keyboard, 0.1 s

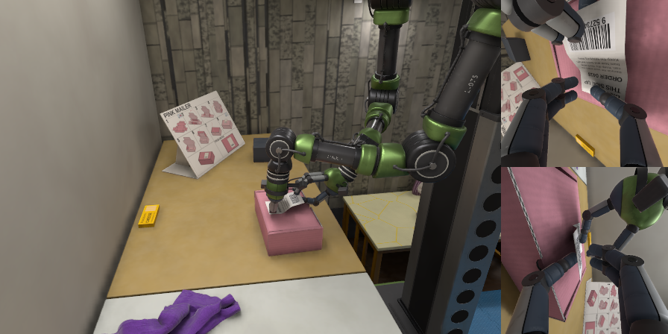R 130 527 898, -95 27 -15, -26 -96 -4, 15, tips 0 -18 145, 12 15 147, -12 15 147. L 46 541 896, -7 76 64, -8 64 -77, 18, tips 0 17 145, 12 -18 147, -12 -18 146. Base. Camera 643, -2 43 90, 100 4 0

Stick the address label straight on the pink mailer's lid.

R> z4 L> z11
